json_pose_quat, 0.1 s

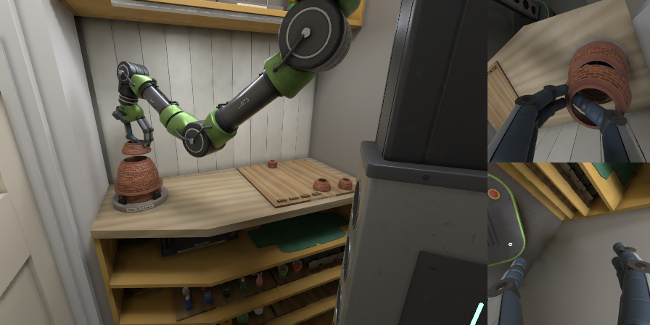R 310 -107 738, 45 8 -89, 89 -4 45, 126, tips 0 -75 146, 12 74 147, -12 74 147. L 163 808 1042, 6 -30 -95, -18 93 -31, 1, tips 0 10 144, 12 -8 146, -12 -8 146. Base. Camera -437 160 1239, 87 37 -32, 39 -92 0
{"right": {"position": [0.310, -0.107, 0.738], "rotation": [0.131, 0.694, 0.681, 0.195], "gripper": 0.126, "thumb": [0.000, -0.075, 0.146], "index": [0.012, 0.074, 0.147], "middle": [-0.012, 0.074, 0.147]}, "left": {"position": [0.163, 0.808, 1.042], "rotation": [0.015, -0.095, 0.983, -0.155], "gripper": 0.001, "thumb": [0.000, 0.010, 0.144], "index": [0.012, -0.008, 0.146], "middle": [-0.012, -0.008, 0.146]}, "base": [0.000, 0.000, 0.000]}

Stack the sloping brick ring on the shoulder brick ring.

{"right": {"rotation": [0.130, 0.694, 0.681, 0.195]}, "left": {"position": [0.153, 0.806, 1.030], "rotation": [0.016, -0.094, 0.981, -0.171], "gripper": 0.000, "thumb": [0.000, -0.012, 0.133], "index": [0.012, 0.010, 0.137], "middle": [-0.012, 0.012, 0.136]}}
